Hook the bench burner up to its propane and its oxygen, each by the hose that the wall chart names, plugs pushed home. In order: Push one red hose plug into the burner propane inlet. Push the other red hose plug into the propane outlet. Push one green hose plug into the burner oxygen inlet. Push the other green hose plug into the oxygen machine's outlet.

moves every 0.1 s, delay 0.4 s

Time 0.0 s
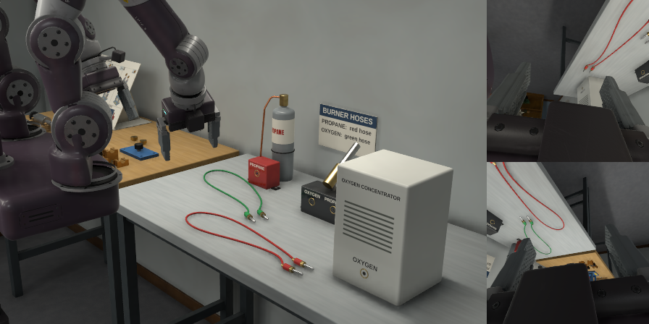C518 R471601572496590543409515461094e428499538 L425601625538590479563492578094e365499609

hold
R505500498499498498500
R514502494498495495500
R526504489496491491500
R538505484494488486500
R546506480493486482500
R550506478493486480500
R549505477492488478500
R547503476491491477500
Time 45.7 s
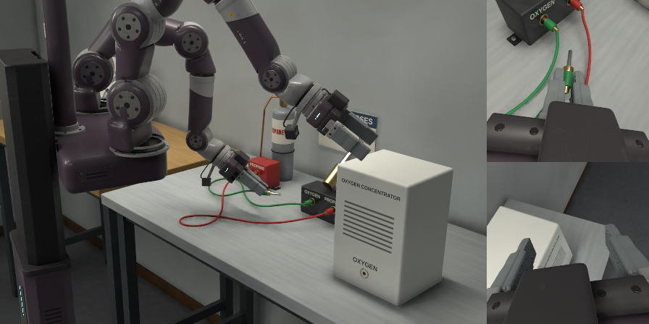C518 R562594555577557474468500405094e473509581 L516663672578560480475501403013e464559683

B497484492
B494473487
B492464482
B490455478
B488448475
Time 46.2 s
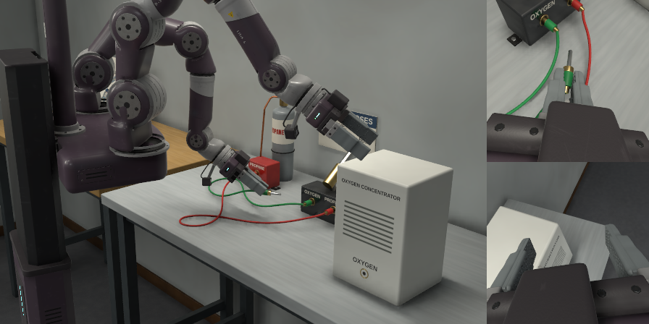C518 R562593555577557473467500405094e473509580 L516663671578560480475500403013e465559682

B487443472
B486440470
L499499500 B486439469
B486440471
B487443472
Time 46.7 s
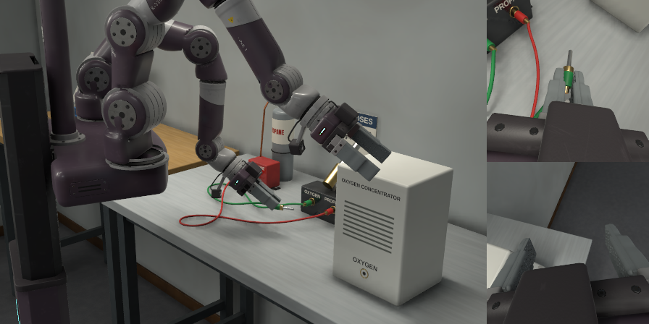C518 R561594522575557468461500408094e475509554 L524662642576560475468501405013e474559656

B488448474
B489454477
B491462482
B494472486
B497483491
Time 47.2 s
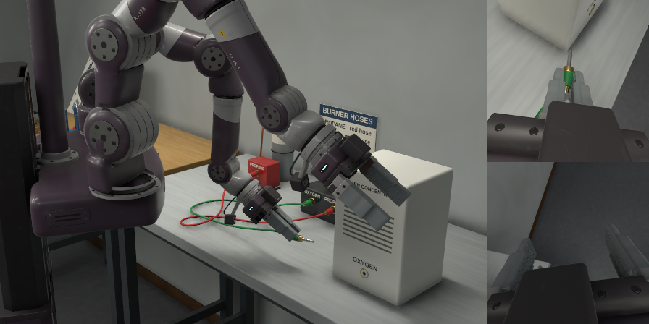C518 R556594471571558460451500413094e473509514 L532662594572560466457501410013e484559615

hold
hold
hold
hold
hold
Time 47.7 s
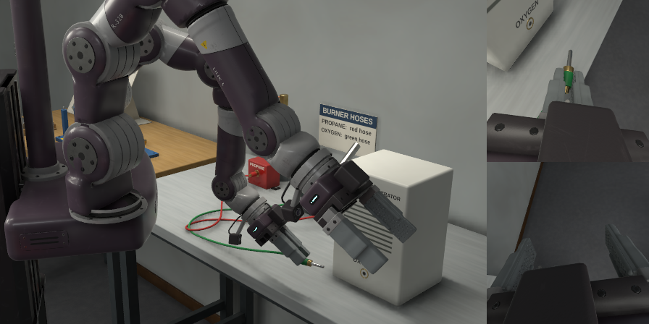C518 R549594442568558455445500417094e470509491 L534662567570560462452501413013e487559592

hold
hold
hold
hold
L502500501500495500500
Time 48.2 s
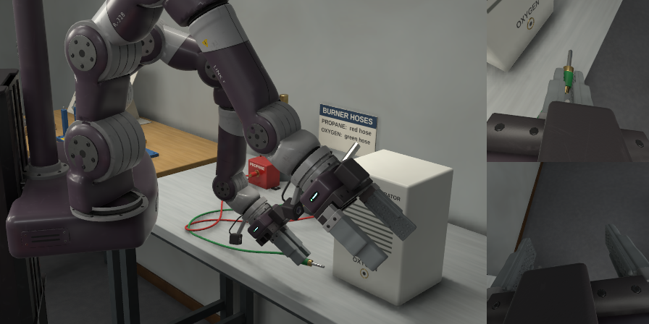C518 R549594444568557455445500417094e470509491 L535662568570560461451501413013e487559591

L505500501501489500500
L509501501502483500500
L513502501502477499500
L514502502502473499500
L514502503502471499500
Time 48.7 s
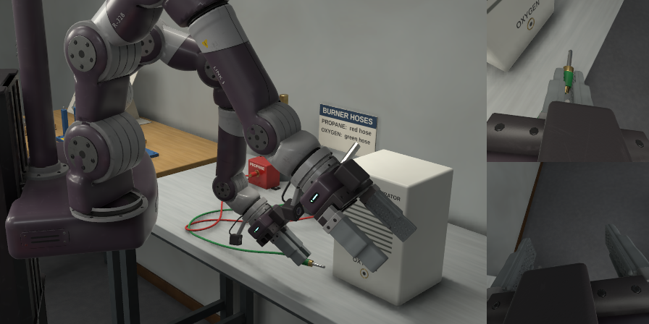C518 R549594444568557455445500417094e470509491 L535663568571560464454500411013e487559590

L512501503501471499500
L510501503501470500500
L510501502500470500500
L509502502500471499500
L507501502500473499500
